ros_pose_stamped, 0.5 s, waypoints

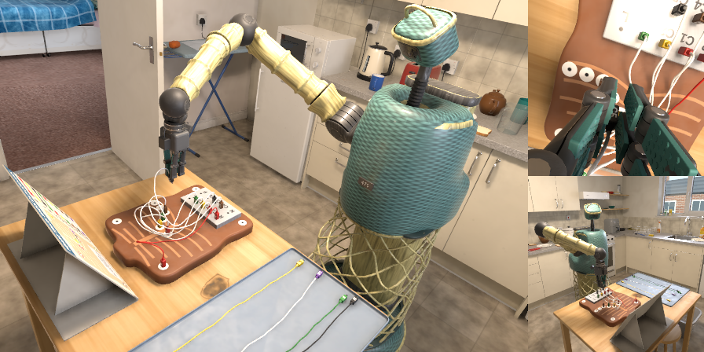R 712 -391 202, 0 0 -100, -13 99 1, 11. Base. Camera 1241 535 846, -61 -60 -51, -75 65 12
pose: {position: {x: 0.7117, y: -0.3913, z: 0.2017}, orientation: {x: 0.064, y: -0.998, z: -0.002, w: 0.002}}
gripper: {position: 0.0112}
base: {forward: 0.0000, left: 0.0000, turn_left: 0.000}

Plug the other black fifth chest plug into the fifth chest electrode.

pose: {position: {x: 0.7301, y: -0.4417, z: 0.1294}, orientation: {x: 0.051, y: -0.988, z: -0.010, w: -0.147}}
gripper: {position: 0.0002}
base: {forward: -0.0001, left: 0.0000, turn_left: 0.000}
